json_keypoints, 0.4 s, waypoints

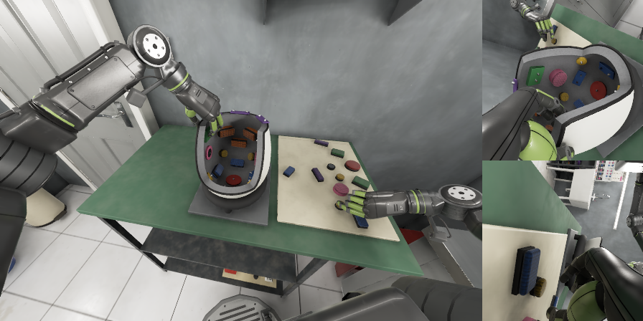R 307 -429 56, 80 19 -57, -23 97 0, 24, tips 15 20 124, 15 74 125, 6 43 74, -10 40 66, -21 40 60. L 534 -21 250, 42 2 -91, 46 86 22, 26, tips 10 -22 123, 25 -64 126, 3 -63 126, -10 -43 56, -22 -41 51. Base. Camera 102 -22 507, 71 -18 -68, -24 -97 0
{"right": {"points": [211.2, -451.8, 124.6, 312.3, -450.6, 56.3, 302.3, -407.7, 56.5], "thumb": [15.3, 19.8, 124.4], "index": [15.1, 74.2, 125.4], "middle": [6.4, 43.4, 74.4], "ring": [-9.8, 39.9, 66.0], "little": [-21.4, 39.5, 59.5]}, "left": {"points": [483.6, -23.2, 358.9, 544.4, -1.6, 255.1, 523.4, -41.2, 244.7], "thumb": [9.8, -22.5, 123.2], "index": [25.3, -63.6, 125.7], "middle": [3.2, -63.3, 125.7], "ring": [-10.2, -42.7, 55.7], "little": [-21.8, -41.4, 51.2]}, "base": [0.0, 0.0, 0.000]}

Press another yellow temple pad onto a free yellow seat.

{"right": {"points": [211.0, -451.5, 116.8, 312.1, -450.8, 48.5, 302.0, -407.5, 48.4], "thumb": [15.2, 19.7, 124.4], "index": [14.5, 74.1, 125.7], "middle": [6.4, 43.4, 74.5], "little": [-21.2, 39.5, 59.6]}, "left": {"points": [482.4, -25.0, 356.7, 539.7, -9.7, 251.2, 525.3, -36.4, 244.1], "thumb": [20.9, -76.2, 93.6], "index": [20.3, -39.6, 115.7], "middle": [5.3, -38.7, 112.7], "ring": [-10.6, -42.1, 55.8], "little": [-21.1, -40.6, 52.1]}, "base": [-0.2, -0.1, 0.000]}
